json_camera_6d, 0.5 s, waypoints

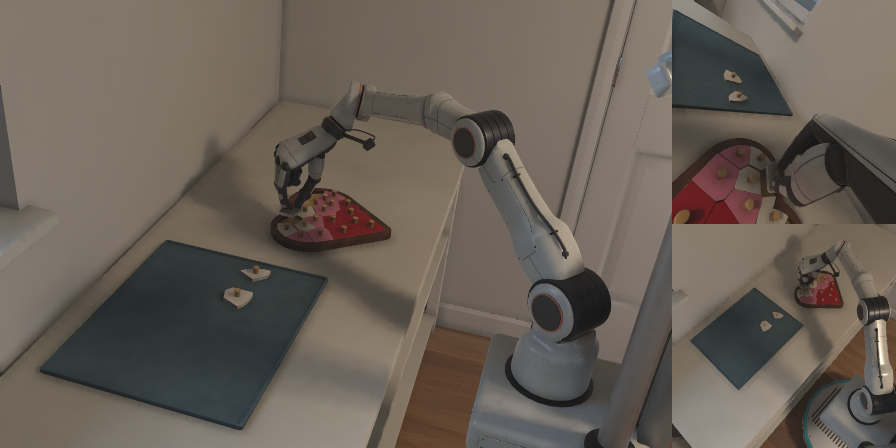R -105 -54 1913, -19 83 52, -90 7 -43, 0, tips 21 52 176, 23 83 178, 9 64 92, -14 60 82, -31 58 74. Base. Camera 1775, 7 -86 -50
{"arm": {"position": [-0.105, -0.054, 1.913], "rotation": [0.398, 0.547, -0.737, -0.898, 0.069, -0.434], "gripper": 0.000, "thumb": [0.021, 0.052, 0.176], "index": [0.023, 0.083, 0.178], "middle": [0.009, 0.064, 0.092], "ring": [-0.014, 0.060, 0.082], "little": [-0.031, 0.058, 0.074]}, "base": [0.000, 0.000, 0.000]}

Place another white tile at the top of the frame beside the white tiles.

{"arm": {"position": [-0.106, -0.044, 1.925], "rotation": [0.388, 0.553, -0.738, -0.902, 0.064, -0.426], "gripper": 0.000, "thumb": [0.022, 0.057, 0.175], "index": [0.023, 0.078, 0.176], "middle": [0.009, 0.064, 0.091], "ring": [-0.014, 0.059, 0.082], "little": [-0.030, 0.058, 0.074]}, "base": [0.000, 0.000, 0.000]}
